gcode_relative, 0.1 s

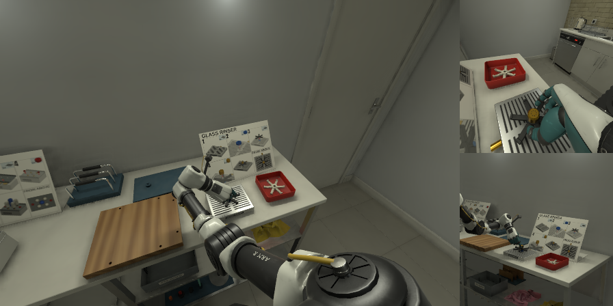R 504 -360 77, 22 -45 -87, -89 -45 0, 28, tips 12 18 124, 15 78 126, 7 44 65, -10 42 57, -22 41 51. Base. Head -36 36. Camera 64 -54 705, 66 -47 -59, -58 -81 0

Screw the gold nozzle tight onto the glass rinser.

G91 G1 X-1.8 Y-2.1 Z9.8 A-0.2 B0.2 C3.6 S47.6
M100 (middle) -0.5 0.4 1.6
M100 (ring) 0.1 -1.1 0.1
